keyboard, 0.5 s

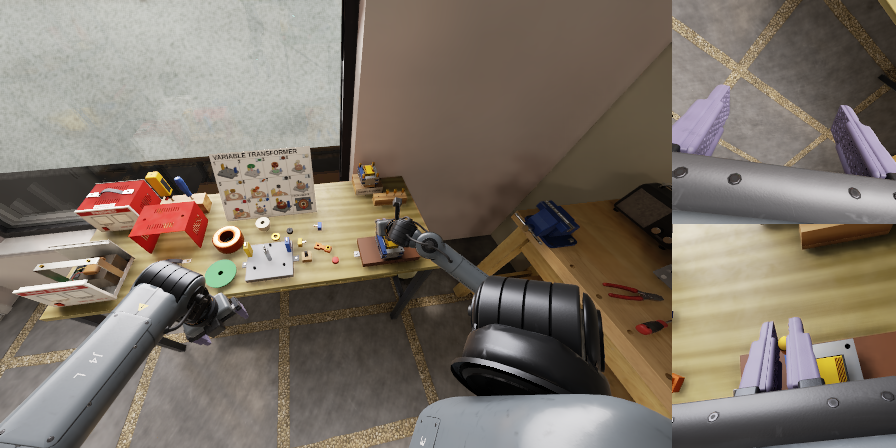R 177 678 537, -11 68 73, 99 0 14, 12. L -296 641 155, 0 100 1, 78 -1 63, 94. Base. Head -58 52. Camera 1671, 0 79 62, 100 0 0

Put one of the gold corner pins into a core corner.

R> f12 x12
